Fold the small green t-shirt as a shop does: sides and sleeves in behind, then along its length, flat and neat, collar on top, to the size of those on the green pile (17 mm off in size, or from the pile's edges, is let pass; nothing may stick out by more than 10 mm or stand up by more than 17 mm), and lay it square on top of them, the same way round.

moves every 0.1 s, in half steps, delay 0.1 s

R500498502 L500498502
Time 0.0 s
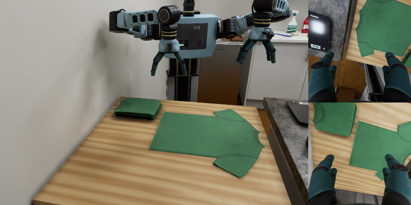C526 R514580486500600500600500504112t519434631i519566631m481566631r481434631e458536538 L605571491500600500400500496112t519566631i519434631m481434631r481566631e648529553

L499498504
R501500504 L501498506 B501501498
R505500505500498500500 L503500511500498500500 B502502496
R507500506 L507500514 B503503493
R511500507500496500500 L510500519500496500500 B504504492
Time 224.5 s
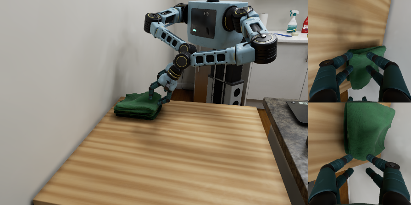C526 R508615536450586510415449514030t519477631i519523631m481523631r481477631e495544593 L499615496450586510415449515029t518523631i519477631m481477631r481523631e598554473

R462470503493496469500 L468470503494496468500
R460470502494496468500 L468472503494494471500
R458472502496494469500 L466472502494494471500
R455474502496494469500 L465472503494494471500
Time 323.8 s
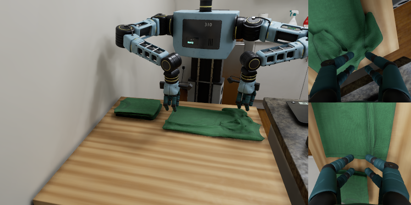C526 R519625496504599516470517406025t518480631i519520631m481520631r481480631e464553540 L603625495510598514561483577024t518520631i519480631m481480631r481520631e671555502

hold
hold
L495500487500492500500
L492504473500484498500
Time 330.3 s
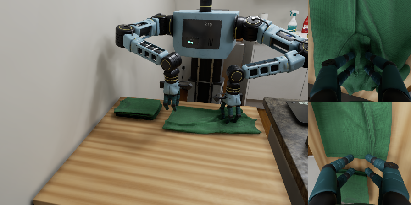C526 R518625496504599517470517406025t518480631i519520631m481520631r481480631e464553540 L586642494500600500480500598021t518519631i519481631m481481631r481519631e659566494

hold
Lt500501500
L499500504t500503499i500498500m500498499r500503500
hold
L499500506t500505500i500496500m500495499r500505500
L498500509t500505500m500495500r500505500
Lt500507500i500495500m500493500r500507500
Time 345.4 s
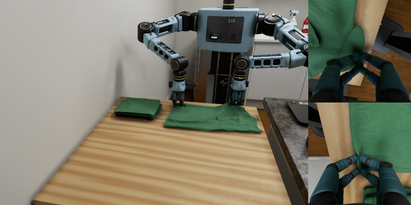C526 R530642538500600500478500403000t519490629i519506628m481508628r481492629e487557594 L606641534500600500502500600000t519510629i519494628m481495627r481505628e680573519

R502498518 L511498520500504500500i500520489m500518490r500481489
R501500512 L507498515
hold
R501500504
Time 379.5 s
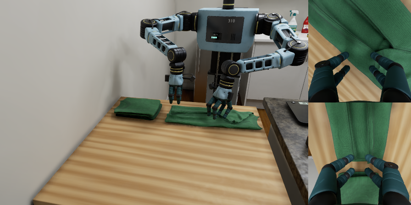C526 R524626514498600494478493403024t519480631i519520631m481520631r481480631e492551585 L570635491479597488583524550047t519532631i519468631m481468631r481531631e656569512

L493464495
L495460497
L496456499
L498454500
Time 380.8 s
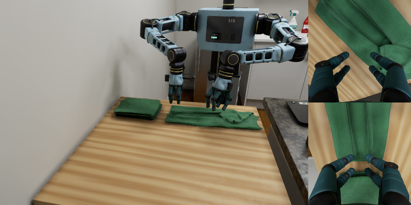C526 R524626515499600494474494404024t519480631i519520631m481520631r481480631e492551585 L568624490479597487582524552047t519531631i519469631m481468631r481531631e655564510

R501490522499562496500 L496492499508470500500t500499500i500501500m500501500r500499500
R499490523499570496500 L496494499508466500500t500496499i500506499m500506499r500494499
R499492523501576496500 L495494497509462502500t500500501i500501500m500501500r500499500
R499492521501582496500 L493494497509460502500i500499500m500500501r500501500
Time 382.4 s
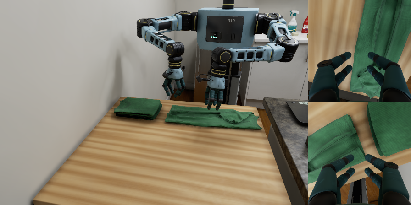C526 R523622526499600496431502572024t519480631i519520631m481520631r481480631e486552593 L562621488489599493493506600032t519524631i519476631m481476631r481524631e642565512

R500498508501618496500e500500500 L488498503508442498500t500499500i500501500m500501500r500499500
R500498508501618496500 L486498503508442498500t500501500i500500501m500499500r500500501
R500498508501618496500 L486498501508442498500t500501501i500499501m500499501r500501501
R502498508502616498500 L484498502508442498500
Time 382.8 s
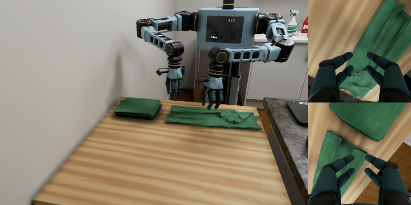C526 R522622527499600497489503599024t519480631i519520631m481520631r481480631e486552594 L560621488492600495461502592032t519524631i519476631m481477631r481524631e638565513

R502498508502614498500 L484498504506444499500t500499500i500502500m500501500r500498500
R501498506502612498500 L482498504506444499500i500501500m500501500r500499500
R501500506502610498500 L480498504506446499500t500498499i500502499m500502499r500498499
R501500506502606498500 L480498504505448497500t500499500i500501500m500501500r500499500
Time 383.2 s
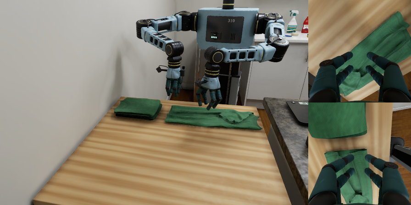C526 R522622528500600498549502587024t519480631i519520631m481520631r481480631e486553595 L557621489494600496435499576030t519523631i519477631m481477631r481523631e633565514

R501500506502602498500e500502500 L479500507503450497500i500502500r500499500
R501498506500598500500 L479500507503452497500t500497500i500506499m500506499r500494499
R501498506500594500500 L479500507503452497500t500499500i500501500m500501500r500499500
R501498504500590500500 L477498505503456497500t500499500
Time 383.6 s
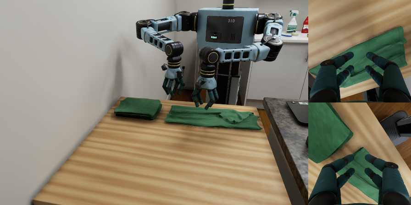C526 R522622528499600499588501548024t519480631i519520631m481520631r481480631e486553595 L553621489497600498417499555024t519521631i519481631m481480631r481520631e627565517

R501498504502586498500 L477498507502458498500t500499500i500501500m500501500r500499500
R501500504502580500500 L475498508502460498500i500499500m500499500r500501500
R501500504502574500500 L475498508502464498500i500501500m500501500r500499500
R501500504502566500500 L475498508502466498500i500499500r500500501
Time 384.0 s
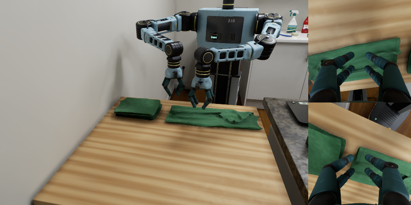C526 R522622529500600500600500504024t519480631i519520631m481520631r481480631e486554595 L549621490499600499406500535024t519521631i519480631m481480631r481520631e620563520

R503498503500558500500e502498498 L475498508502472500500
R502498502500540500500 L483498506500480500500
hold
Lr500500499
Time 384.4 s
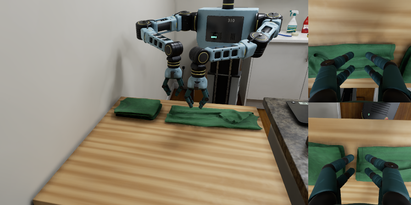C526 R522622529500600500598500478024t519480631i519520631m481520631r481480631e486554595 L545621491500600500402500522025t519520631i519480631m481480631r481520632e615562523

hold
hold
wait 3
L507498503
R505498503
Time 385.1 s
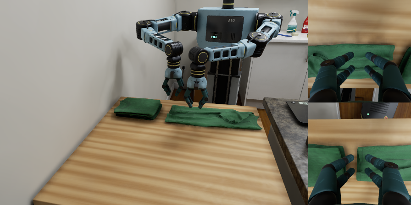C526 R522622529500600500598500478024t519480631i519520631m481520631r481480631e486554595 L545621491500600500402500522025t519520631i519479631m481480631r481520631e615562523

hold
hold
hold
hold
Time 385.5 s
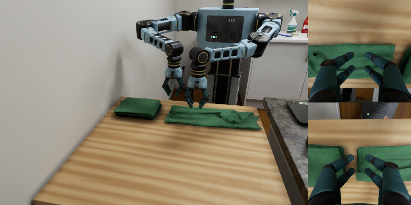C526 R522622529500600500598500478024t519480631i519520631m481520631r481480631e486554595 L545621491500600500402500522025t519520631i519479631m481480631r481520631e616562523

L504498501
R506498499 L509498502 B501500498
R508498498500498500500 L513498501500498500500 B501500496
R512498497 L515500501 B502500495
R514500497500496500500 L518500500500496500500 B502500494
R518500496 L522498499500496500500 B502500493
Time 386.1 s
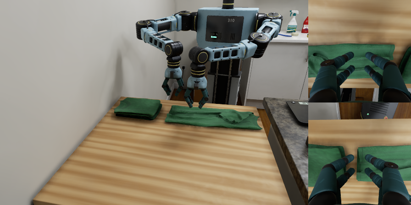C526 R522622529500600500597500478024t519480631i519520631m481520631r481480631e486554595 L545621491500600499402500522025t519520631i519479631m481480631r481520631e616562521

R519500493500496500500 L526498498500496500500 B503500491
R521498495500496500500 L529498499500494500500 B503500490
R523498492500494500500 L532500498 B504500488
R527498491500492500500 L536500497500494500500 B504500487
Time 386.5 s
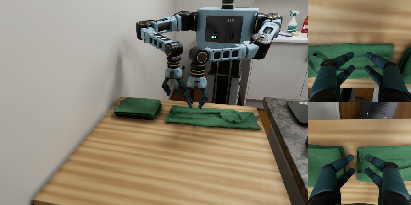C526 R522622529500600500597500477024t519480631i519520631m481520631r481480631e486554596 L545621491500600499402500522025t519520631i519479631m481480631r481520631e617564517

R528498490500492500500 L539498498500494500500 B505500486
R530498489500492500500 L541498497500492500500m500499500 B505500485
R534498488498492501500 L544498495500492500500 B505500484
R534498490498492501500 L549498496502490499500e543516483 B505499483
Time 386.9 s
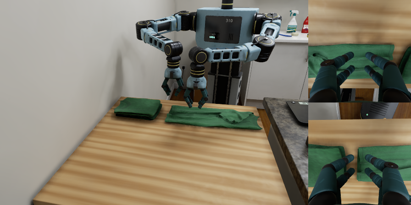C526 R521622529500600500597500477024t519480631i519520631m481520631r481480631e486555596 L544621491500600499403500523025t519520631i519479631m481480631r481520631e619565511

R538498488500490500500 L551500494502490499500 B506499482
R538498487500490500500 L553500495502490499500 B506500481
R540500486500490500500 L553500494500490500500 B507500480
R543500484500490500500 L559500493500490500500 B507500479
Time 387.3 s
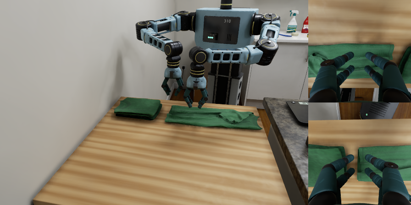C526 R521622529500600500597500477024t519480631i519520631m481520631r481480631e486555596 L544621491500600500403500522025t519520631i519479631m481480631r481520631e620568505

R546500485500488500500 L560498494500488500500 B507500478
R545498484500488500500 L561498495500488500500 B507500477
R546498485500488500500e517496469 L562498494500488500500 B508499476
R547498484500488500500 L563500494502488499500 B508499476
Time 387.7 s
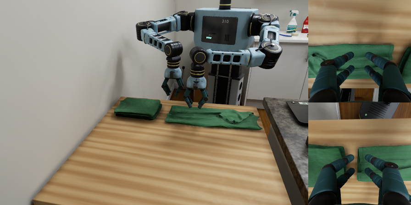C526 R521622529500600500597500477024t519480631i519520631m481520631r481480631e486556596 L544621491499600499403500522025t519520631i519479631m481480631r481520631e621569500

R547500483500488500500 L565500493502488499500 B508500475
R550500483500488500500 L567498492502488499500 B508500475
R552498483498486501500 L570498492499486498500 B508500475
R552498482498486501500 L571500493499486498500 B508500475
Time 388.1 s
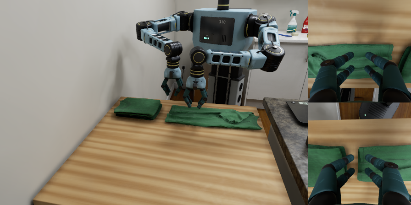C526 R521622529500600501597500477024t519480631i519520631m481520631r481480631e486555596 L544621491499600500403499523025t519520631i519479631m481480631r481520631e621570492

R552498483499486498500 L570500494499486498500 B508500474
R552500482499486498500 L570498494500486500500 B509499473
R553500483499486498500 L569500494502486499500 B509499473
R551500483500486500500 L570500495502486499500 B509500474
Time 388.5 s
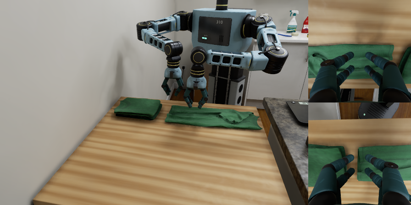C526 R521622529500600500597500477024t519480631i519520631m481520631r481480631e486556597 L544621491499600499403500523025t519520631i519479631m481480631r481520631e621570487

R551500483500488500500 L568500494502488499500 B508500474
R554498483500488500500 L570498494500488500500 B508500474
R553498482500488500500 L570498492500488500500 B508499474
R550498483500486500500 L568498495499486498500 B508500475
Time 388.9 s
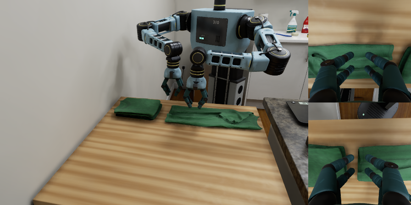C526 R521622529500600500597500477024t519480631i519520631m481520631r481480631e487556597 L544621491499600500403499523025t519520631i519479631m481480631r481520631e620569482

R548500484500486500500 L566500495500486497500 B508500475
R549500484497486500500 L565498495500486497500 B508500475
R549498484497488500500 L565498494502488499500 B508499475
R547498484499488498500 L564498495500488500500 B508499476
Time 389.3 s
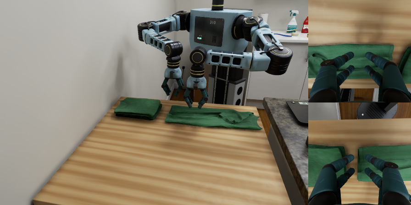C526 R521622529500600500597500477024t519480631i519520631m481520631r481480631e488557597 L544621491500600500403500523025t519520631i519479631m481480631r481520631e619567476

R546498486500488500500 L561498497500488500500 B508500477
R545500487500488500500 L561500496499488499500 B508500478
R544500486500488500500 L558500495501488499500 B507500478
R541498485500488500500 L557500495501490499500 B506500479
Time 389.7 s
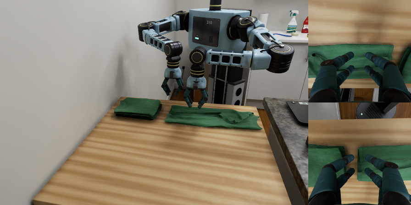C526 R521622529500600500597500477024t519480631i519520631m481520631r481480631e489557597 L544621491499600499403500522025t519520631i519479631m481480631r481520631e619563473

R538498487500490500500 L554498497500490500500 B506500480
R538498489499490501500 L551496496500490500500 B506500481
R536498490497490500500 L548498496499490499500 B506500482
R534500490499492499500 L545498495499490499500 B506500483
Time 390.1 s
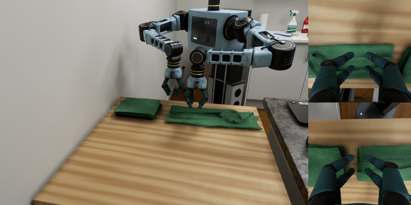C526 R522622529500600501597501477024t519480631i519520631m481520631r481480631e490557598 L545621491499600500403499522025t519520631i519479631m481480631r481520631e618559470

R533498490499492499500 L544498496500492500500 B505499484
R529500491500492500500 L541498499500492500500 B505499485
R528498492500492500500 L537498500501494498500 B504500487
R525498495500494500500 L534498500501494498500 B504500488
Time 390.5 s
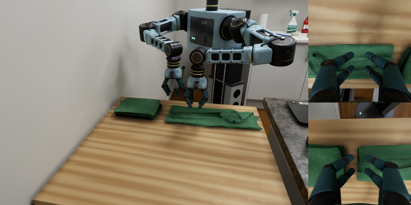C526 R522622529500600500597500477024t519480631i519520631m481520631r481480631e490558598 L545621491499600499402500522025t519520631i519479631m481480631r481520631e618556470

R523498493500494500500 L531500497500494500500 B503500489
R521498493 L528500497500494500500 B503500490
R518500496500496500500 L523498500 B503500492
R515500497500496500500 L520498500500496500500 B503500493
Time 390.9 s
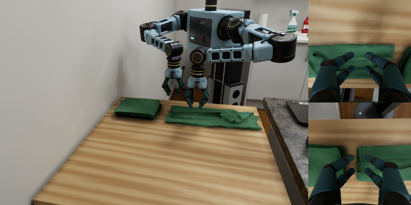C526 R522622529500600500597500478024t519480631i519520631m481520631r481480631e491558598 L545621491500600500402500522025t519520631i519479631m481480631r481520631e617553469

R511500499 L517498501 B502500495
R508498499 L514500501 B501500496
R507498500 L512498501500498500500 B501500497
R506498502
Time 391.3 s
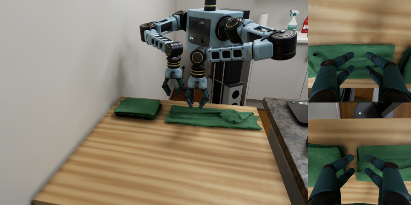C526 R522622529500600501597500478024t519480631i519520631m481520631r481480631e491558598 L545621491500600500402500522025t519520631i519479631m481480631r481520631e617550469

hold
hold
R500502503 L491498506
R500506503 L478500509
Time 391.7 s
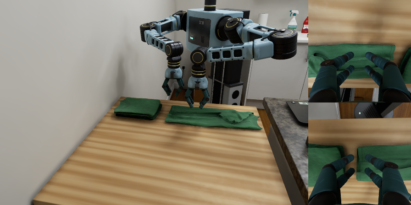C526 R522622529500600501597500477024t519480631i519520631m481520631r481480631e491558598 L545621491500600500402500522025t519520631i519479631m481480631r481520631e617550469

R500512503 L467500510
R499516502 L460502513
R499518502 L456504515
R499518502 L454506515
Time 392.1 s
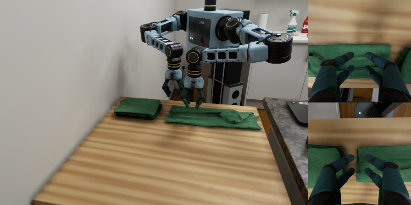C526 R522624528500600501597500477024t519480631i519520631m481520631r481480631e491559598 L540621492500600500402500522025t519520631i519479631m481480631r481520631e611555467

R500520503497500500500 L452506517
R500520503 L450508517
R500522503 L450510517500500500500
R499522502 L448514516
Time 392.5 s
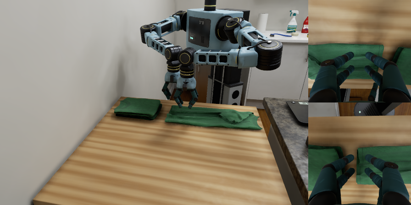C526 R522628528500600500597500477024t519480631i519520631m481520631r481480631e492561598 L532623494500600500402500522025t519520631i519479631m481480631r481520631e602561467

R500524500 L450516517
R502524501 L450518517502500501500
R500524503 L452520517
R500524503 L452522517
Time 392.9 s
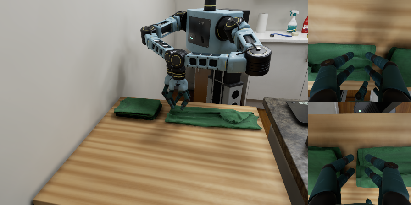C526 R522632528500600500597500477024t519480631i519520631m481520631r481480631e492562598 L523626496500600501402500522025t519520631i519479631m481480631r481520631e594566468

R500524503497500500500 L454528518
R500524503 L455534516
R499522504 L464538515500502500500
R499520504 L470540513
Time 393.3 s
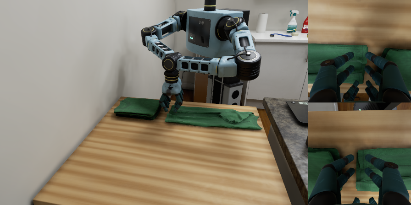C526 R521636528500600499597500477024t519480631i519520631m481520631r481480631e493564598 L516631499501600501402500522025t519520631i519479631m481480631r481520631e587571470

R500518503 L481538508
R502518501 L490538507
R502516501 L495536504
R500514503 L498532503
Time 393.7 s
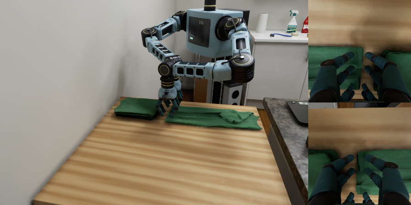C526 R521639528500600499597500477024t519480631i519520631m481520631r481480631e493566598 L513637500501600501403500522025t519520631i519479631m481480631r481520631e584574471

L500522503
hold
hold
hold
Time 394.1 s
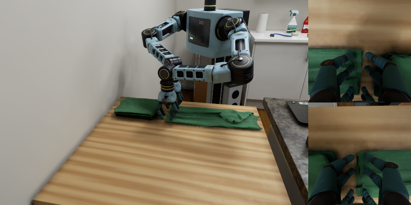C526 R521640528500600499597500477024t519480631i519520631m481520631r481480631e493566598 L513640500500600501403500522025t519520631i519479631m481480631r481520631e584575472

hold
hold
L500498503
R499498504 L498498503
L496498505
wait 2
